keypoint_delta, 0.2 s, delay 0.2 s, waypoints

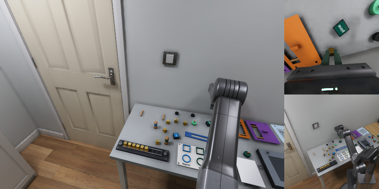R 511 682 710, 3 100 4, -88 0 47, 14. Base. Camera 1507, 0 57 82, 100 0 0

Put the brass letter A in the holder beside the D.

R498465499488500507513500494 B500500500
